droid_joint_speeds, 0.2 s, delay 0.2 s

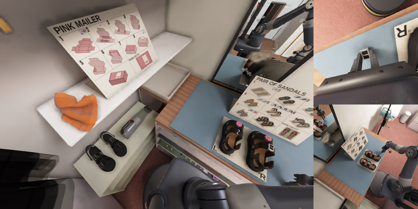R joints 50 49 82 1 48 -46, 373 -376 36, 1 0 -100, 9 100 0, 23. Torso joints 511. Base. Camera 1 194 708, 48 34 -80, 58 -82 0

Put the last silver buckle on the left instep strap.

[-0.33, -0.51, 0.23, -0.01, 0.27, 0.30, 1.00, -0.001, 0.000, 0.000, 0.00]
